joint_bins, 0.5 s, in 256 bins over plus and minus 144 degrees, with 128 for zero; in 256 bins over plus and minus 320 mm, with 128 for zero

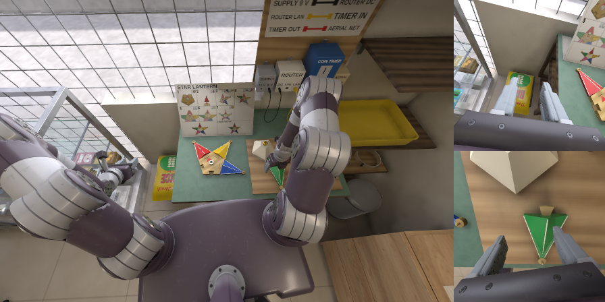R joints 23 43 34 104 0 0 153, 342 -307 71, 0 0 -100, 8 -100 0, 79. L joints 43 36 28 123 -45 -57 174, 418 344 200, 78 -7 -62, -9 -100 0, 40. Torso joints 803. Base. Camera 9 -11 883, 50 -8 -86, -16 -99 0

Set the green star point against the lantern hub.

133 128 131 125 128 127 131 215 128 129 127 128 128 128 128 108 128 128 128 128
